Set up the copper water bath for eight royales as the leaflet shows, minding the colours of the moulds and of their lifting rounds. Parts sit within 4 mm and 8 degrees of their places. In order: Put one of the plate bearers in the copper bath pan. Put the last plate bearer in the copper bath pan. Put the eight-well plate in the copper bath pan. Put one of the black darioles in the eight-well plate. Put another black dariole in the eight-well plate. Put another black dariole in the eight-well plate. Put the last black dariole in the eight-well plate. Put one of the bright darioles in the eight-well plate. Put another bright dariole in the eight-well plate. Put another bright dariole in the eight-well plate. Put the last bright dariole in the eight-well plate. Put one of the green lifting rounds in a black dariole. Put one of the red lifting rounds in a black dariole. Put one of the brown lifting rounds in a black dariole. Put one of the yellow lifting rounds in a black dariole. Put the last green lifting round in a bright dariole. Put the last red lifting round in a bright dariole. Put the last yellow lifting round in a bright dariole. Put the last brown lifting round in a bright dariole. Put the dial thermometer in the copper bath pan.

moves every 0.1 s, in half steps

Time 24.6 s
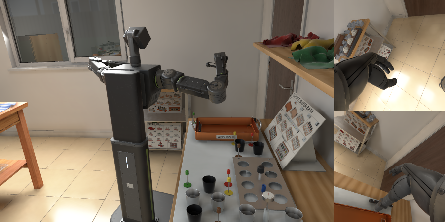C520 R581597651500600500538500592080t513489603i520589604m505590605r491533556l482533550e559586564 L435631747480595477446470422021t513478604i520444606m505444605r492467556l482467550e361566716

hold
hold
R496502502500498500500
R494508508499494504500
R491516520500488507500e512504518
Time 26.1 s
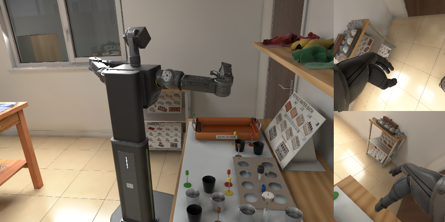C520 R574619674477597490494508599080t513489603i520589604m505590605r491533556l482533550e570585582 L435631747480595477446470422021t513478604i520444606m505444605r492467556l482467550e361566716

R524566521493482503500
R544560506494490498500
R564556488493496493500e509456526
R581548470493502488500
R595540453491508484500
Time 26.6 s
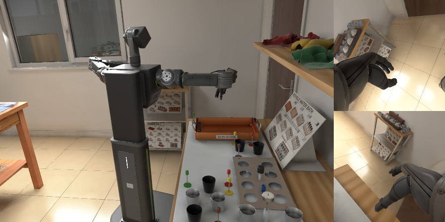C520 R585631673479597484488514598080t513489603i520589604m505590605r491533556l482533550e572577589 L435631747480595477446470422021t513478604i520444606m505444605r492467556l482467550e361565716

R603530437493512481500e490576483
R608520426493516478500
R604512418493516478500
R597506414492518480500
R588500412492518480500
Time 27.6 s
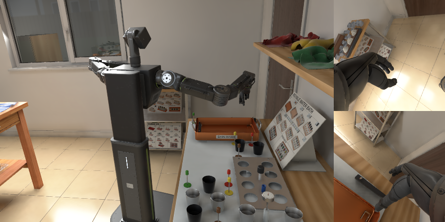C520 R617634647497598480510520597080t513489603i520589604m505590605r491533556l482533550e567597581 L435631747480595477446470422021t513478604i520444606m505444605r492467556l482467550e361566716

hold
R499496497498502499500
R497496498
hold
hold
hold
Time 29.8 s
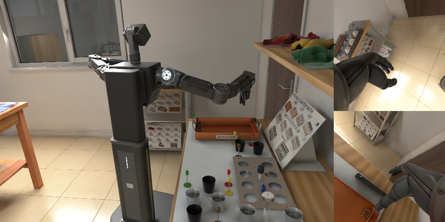C520 R618633646497598479511521597080t513489603i520589604m505590605r491533556l482533550e566594581 L435626747480595477446470422021t513478604i520444606m505444605r492467556l482467550e361560715

Re497462501 L498448499e502448501
Re496462502 L498446499e502448501
Re496462502 L497446498e502446501
Re495462504 L497446498e502448501
Re497462505 L496448499e502448501
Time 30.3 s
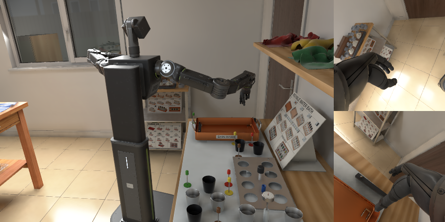C520 R618633646497598479511521597080t513489603i520589604m505590605r491533556l482533550e565586581 L435615747480595477446470422021t513478604i520444606m505444605r492467556l482467550e361550715

Re497464505 L497452501e502452501
R496496499e497470505 L498458499e502458501
Re497476505 L498466499e502466501
L498474499e502474501
L497482498
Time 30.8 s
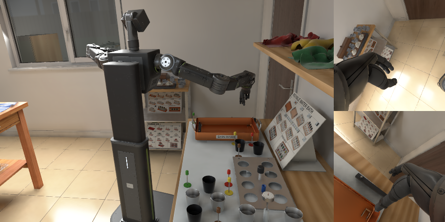C520 R617633646497598479511521597080t513489603i520589604m505590605r491533556l482533550e565580582 L435607747480595477446470422021t513478604i520444606m505444605r492467556l482467550e361542716

hold
hold
hold
hold
R498508499t500502501i500495501m500497500
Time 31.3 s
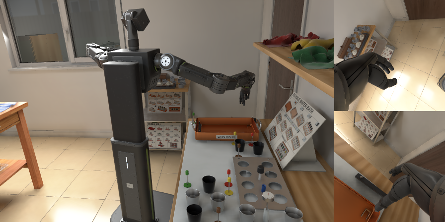C520 R617633646497598479511521597080t513489603i520589604m505590605r491533556l482533550e565580582 L435606747480595477446470422021t513478604i520444606m505444605r492467556l482467550e361541715

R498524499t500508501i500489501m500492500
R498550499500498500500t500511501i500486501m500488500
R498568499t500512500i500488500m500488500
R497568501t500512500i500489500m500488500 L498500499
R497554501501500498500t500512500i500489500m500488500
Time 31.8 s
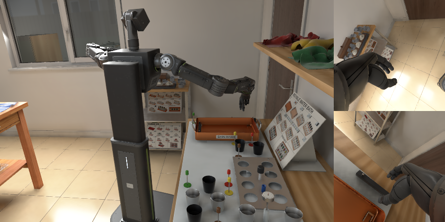C520 R618644647497598479510521597052t513506604i520569606m505572605r491533556l482533550e564584584 L435606747480595477446470422021t513478604i520444606m505444605r492467556l482467550e361541715

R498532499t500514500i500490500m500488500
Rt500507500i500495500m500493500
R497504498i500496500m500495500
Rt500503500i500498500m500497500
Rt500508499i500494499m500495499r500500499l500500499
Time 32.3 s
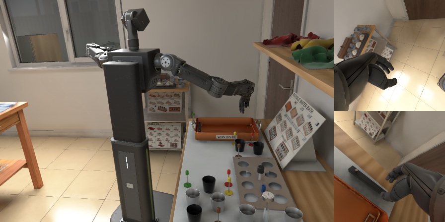C520 R617647647498598480511521597032t513516604i520560606m505561605r491533555l482533550e563586585 L435606747480595477446470422021t513478604i520444606m505444605r492467556l482467550e361541715

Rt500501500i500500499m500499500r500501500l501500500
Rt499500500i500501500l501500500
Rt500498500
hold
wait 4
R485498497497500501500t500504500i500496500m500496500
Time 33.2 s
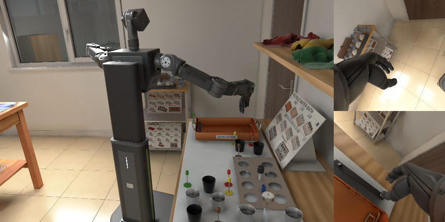C520 R617647647498598479511521597030t513518604i520560605m505561605r492534556l483533550e563586585 L435606747480595477446470422021t513478604i520444606m505444605r492467556l482467550e361541715

R470498494t501510499i500495499m500495499r500500499l500500499
R443498488493500500500t500501500i500498500m500498500r500499500l499500500
R425498483490500500500t500504499i500497499m500497499
R425498483489500502500t501516495i499490498m500491497r500500498l500500499
R437498486t500502500i500499500m500498500r500501500l501500500
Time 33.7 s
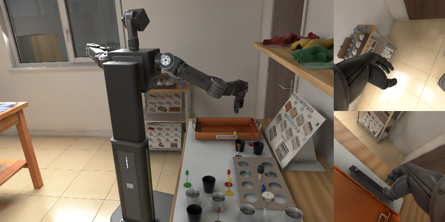C520 R606647644498597474511526596008t514531602i519551604m505552603r492534554l482533549e561585578 L435606747480595477446470422021t513478604i520444606m505444605r492467556l482467550e361541715

R460500492t501511497i499495499m500495499r500501499l501500499
Rt499490503i501505501m500505502r500500501l500500501
R492498497499500502500l500500501
R497498498
hold
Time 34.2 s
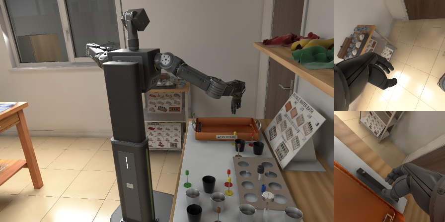C520 R603647644497596473510527596020t513523604i520556605m505556605r492534555l482533550e559585576 L435606747480595477446470422021t513478604i520444606m505444605r492467556l482467550e361541716

hold
hold
R498508499
R498522499
R498538499
R498548499498500499500
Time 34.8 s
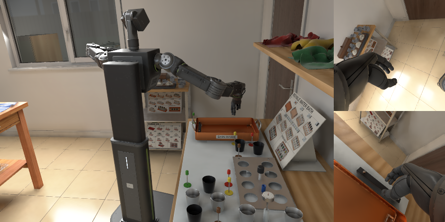C520 R603650644496596473510528596021t513522605i520556605m505556605r492534555l482533550e559586577 L435606747480595477446470422021t513478604i520444606m505444605r492467556l482467550e361541716

R498546499
R498538499
R496530499
R497526498t500504500i500499500m500497500
R497524498t500506500i500496500m500495500
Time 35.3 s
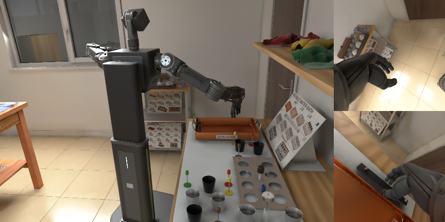C520 R603659644497596472510528595020t513523605i520556605m505556605r492534555l482533550e558589579 L435606747480595477446470422021t513478604i520444606m505444605r492467556l482467550e361541716

R498520499m500495500
R498514499t500505500i500496500m500499500
Rt500503499i499500500m500499499
Rt501509497i499498499m500496498r500500499l500500499
Rt502515495i499495499m500494498r500500497l501500498
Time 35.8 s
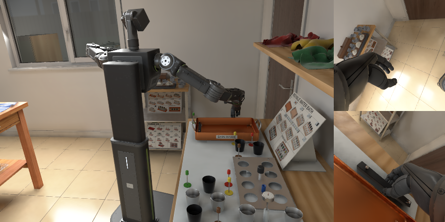C520 R603661644497596472510528595014t513526605i520553605m505552605r492534555l482533550e558591580 L435606747480595477446470422021t513478604i520444606m505444605r492467556l482467550e361541716

Rt502516494i499494498m500493497
Rt501515495l501500498
Ri499494498m499492497r500500498l500500498
Rr500500498l500500498
Rr500500498l500500498
hold
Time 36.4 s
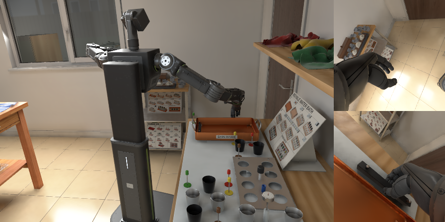C520 R603661644497596472510528595012t512528604i520552605m505552605r492534551l482533546e558591580 L435606747480595477446470422021t513478604i520444606m505444605r492467556l482467550e361541716

R499496497r500500498l500501498
R499492497
R498482499e505486496
R499466502i499493498r500501498l500501499e509478494
R498438503500498500500e513464487
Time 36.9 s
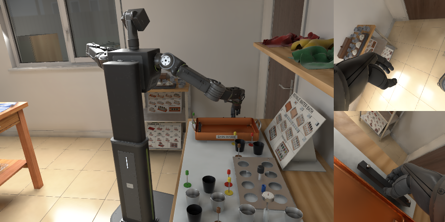C520 R603658644497596472510528595012t512528604i520553605m505552605r492534548l482534544e558589579 L435606747480595477446470422021t513478604i520444606m505444605r492467556l482467550e361541716

R498416503500494500500
R498406496500486500500
R500414486500480500500r500501499l500501499
R502436472498468499500
R505460460498460499500
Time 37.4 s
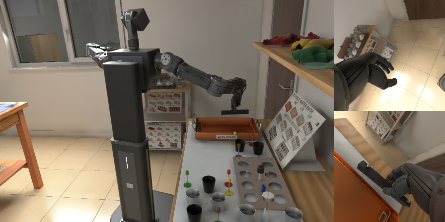C520 R603643642501596472498528596012t512528604i520553605m505552605r492535547l482536543e560582575 L435606747480595477446470422021t513478604i520444606m505444605r492467556l482467550e361541716

R508480452498452499500e502482489
R509492448497450501500e507470490
R509496448496450499500e510464492
R509496448497450498500e512462493
R509496448498450499500e509472497
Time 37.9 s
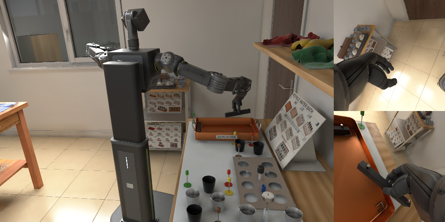C520 R606641632512595473466530589012t512528604i520553605m505552605r492535547l482536542e561577572 L435606747480595477446470422021t513478604i520444606m505444605r492467556l482467550e361541716

R509496448498450499500e507480497
R509496448498448499500e507474497
R509498448497448498500e507474497
R508498445497450498500e505480496
R507498447497450498500
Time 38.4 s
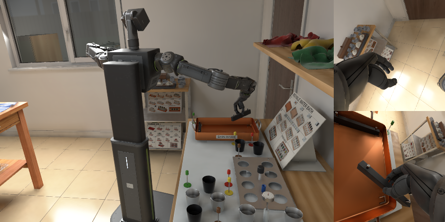C520 R608641621522595478438531572012t512528604i520553605m505552605r492535547l482536542e561572571 L435606747480595477446470422021t513478604i520444606m505444605r492467556l482467550e361541716

R508496445497450498500
R508498445497450498500e504486498
R510498446497450498500e506478499
R509502448496450499500e506480502
R506512451497452501500e505488503
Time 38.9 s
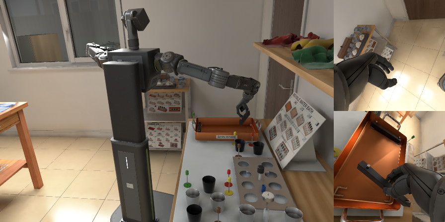C520 R611642611529594485417533545012t512528604i520553605m505552605r492535547l482536542e561570570 L435606747480595477446470422021t513478604i520444606m505444605r492467556l482467550e361540716

R506526456498454499500e507496507
R504550466498454499500e512498518
R501570477498456499500t500513496r499501500e517500528
R500568486497462498500e519500532
R500554493498472499500e518496531
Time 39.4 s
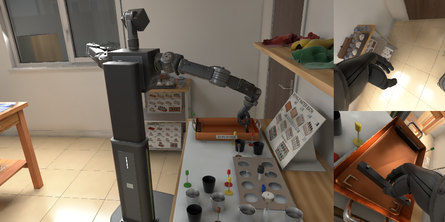C520 R612653606533594493408534518012t512528604i520552605m505552605r491536547l482536542e564569574 L435606747480595477446470422021t513478604i520444606m505444605r492467556l482467550e361541716

R499530494e515494525
R499514497501492498500
hold
hold
hold
hold
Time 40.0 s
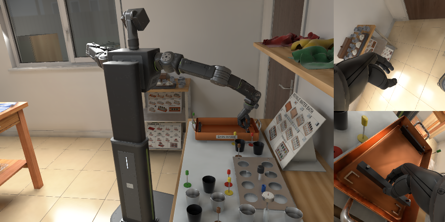C520 R612656605534594495407534513012t512528604i520552605m505552605r491536547l481536542e566569577 L435606747480595477446470422021t513478604i520444606m505444605r492467556l482467550e361540716

hold
R504496498498500499500
R511494498
R524494497499498497500
R532492495499498494500
R532492495
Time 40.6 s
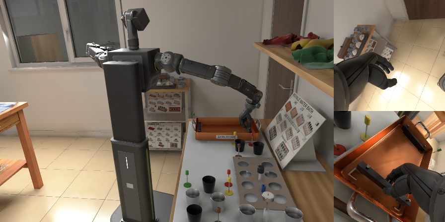C520 R616656605535594495407535513012t512528604i520552605m505552605r491536547l481536542e566569579 L435606747480595477446470422021t513478604i520444606m505444605r492467556l482467550e361540716

R527494496
R517500497e506510516
R507506497e505508513
R501510498e505506511
R498510499e502506508
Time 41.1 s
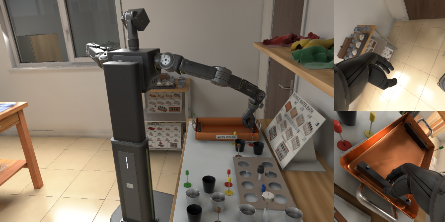C520 R620657605536593494408536512012t512528604i520552605m505552605r491536547l481536542e567571582 L435606747480595477446470422021t513478604i520444606m505444605r492467556l482467550e361541716

R497508498498500499500
Rt502513496
R496500495
R497500493497500501500
R496500495
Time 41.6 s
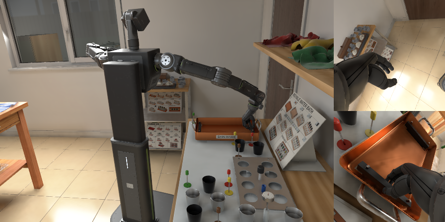C520 R620658604536593494408537512012t512528604i520552605m505552605r491536547l481536542e568572582 L435606747480595477446470422021t513478604i520444606m505444605r492467556l482467550e361541716

R497500498497500501500
R494500501
R492500502
R491500503
R489498502499500502500
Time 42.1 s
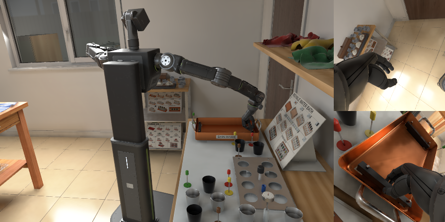C520 R619659604536593492408536511012t513528604i520553605m505552605r491536547l481536542e567572583 L435606747480595477446470422021t513478604i520444606m505444605r492467556l482467550e361541716

R493500500499500504500
R496502499
R499504497501500506500e502516516
R501504498501500506500e502516518
Re503512517
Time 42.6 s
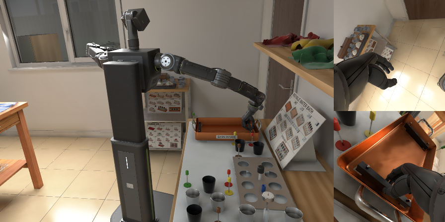C520 R619660604533594492406533511012t512528604i520552605m505552605r491536547l481536542e568574584 L435606747480595477446470422021t513478604i520444606m505444605r492467556l482467550e361541716

hold
hold
hold
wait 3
R496498499t500507498i500497499m500497499
Rt499500500i500499500m500499500
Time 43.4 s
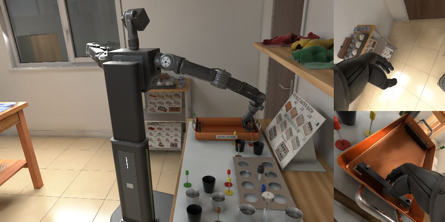C520 R619660604532595493406532511012t512527604i520552605m505552605r491536547l481536542e568575585 L435606747480595477446470422021t513478604i520444606m505444605r492467556l482467550e361540716

R493498500t500499500i500501500m500501500
R496496499t500499500i500502500m500502500e504490501
R496486499t500499500i500503500m500503500e507478497
R497470498t500502500i499500500m500500499e511458495
R498440496t500495500i500505500m500505500r500500501l500500501e518418498
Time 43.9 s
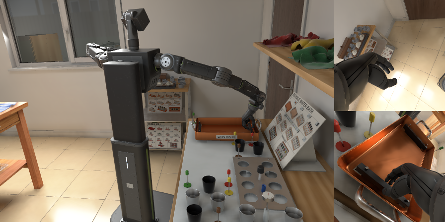C520 R619657604532594493406533511016t512525605i519554605m505554605r491536547l481536543e568572585 L435606747480595477446470422021t513478604i520444606m505444605r492467556l482467550e361541716

R496416499502504501500t500489500i500510500m500510500r500499504l500499503
R492404512505516503500t500488499i501510500m500511500r500499503l501498504
R488406528507532504500t500492500i500507500m500507500r500499505l500499503
R486418549510544507500r500500503l501499504e509414530
R485432565510548507500r500501503e498452503
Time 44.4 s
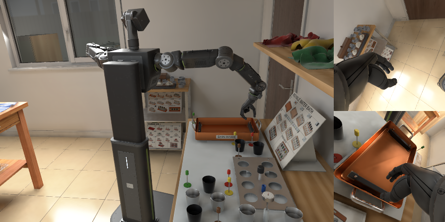C520 R618641609529595491409530528040t512513605i520565605m505565605r491535553l482534548e573547591 L435606747480595477446470422021t513478604i520444606m505444605r492467556l482467550e361541716

R481448579512550508500r500500502l501499502e496482488
R478460586512550508500e494494484
R477466591512550508500l500500501e495496489
R478470594513550506500r500499501l500500501
R478470596513548506500
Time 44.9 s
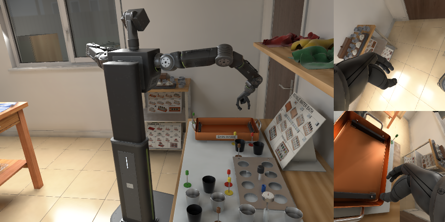C520 R614633627521597489423523559040t512513605i520566605m505565605r491534555l482533550e572544589 L435606747480595477446470422021t513478604i520444606m505444605r492467556l482467550e361541716

R478470596513548506500e497502493
R478470596513548506500e499502497
R478470594513550506500e502502501
R478470594513550506500
R478470594513550506500
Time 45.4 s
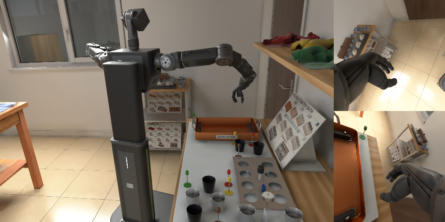C520 R610628646513599491447515583040t512513605i520566605m505565605r491534555l482533550e572543589 L435606747480595477446470422021t513478604i520444606m505444605r492467556l482467550e361541716

R478470594513548506500e502510501
R478472594513548506500e502514501
R478470594513548506500e502514504
R478470594513550506500
R478470594513550506500
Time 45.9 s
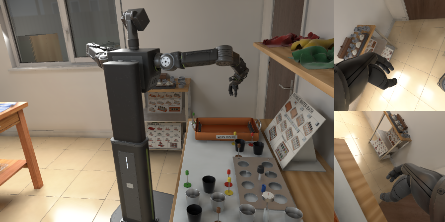C520 R605622665506600494478507597040t512513605i520566605m505565605r491534555l482533550e572544591 L435606747480595477446470422021t513478604i520444606m505444605r492467556l482467550e361541716

R479470595514550505500
R478470594514548505500
R477470595514548505500
R474472596513548506500
R474472596513548506500
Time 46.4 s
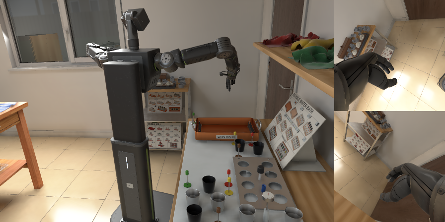C520 R602617685501600501512499599040t512513605i520566605m505565605r491534555l482533550e573536602 L435606747480595477446470422021t513478604i520444606m505444605r492467556l482467550e361541716

R475474594513548506500
R476474590511546505500
R478478575509540504500
R484482556508530503500
R489488534
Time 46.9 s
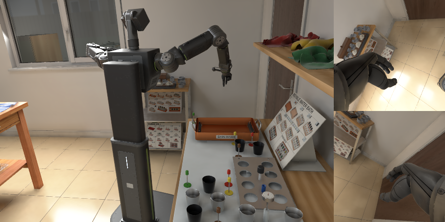C520 R598612701499600507539494592040t512513605i520566605m505565605r491534555l482533550e568521624 L435606748480595477446470422021t513478604i520444606m505444605r492467556l482467550e361541715

hold
hold
hold
hold
hold
hold
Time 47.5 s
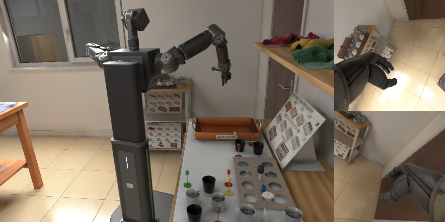C520 R598612702499600508540493591040t512513605i520566605m505565605r491534555l482533550e566519627 L435606747480595477446470422021t513478604i520444606m505444605r492467556l482467550e361541715

R499498494
R506492487500502500500
R519480472
R534468453502504501500
R548460433502506501500e517512410
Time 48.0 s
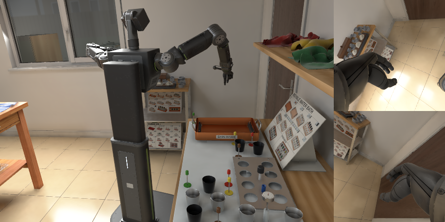C520 R601609698499600508542493591040t512513605i520566605m505565605r491534555l482533550e567519623 L435606747480595477446470422021t513478604i520444606m505444605r492467556l482467550e361541715

R553462415502508501500e520526388
R553472403501508503500e520548371
R544488402498508506500e519574368
R531510412499506509500e516602376
R512530436499504509500e513626395
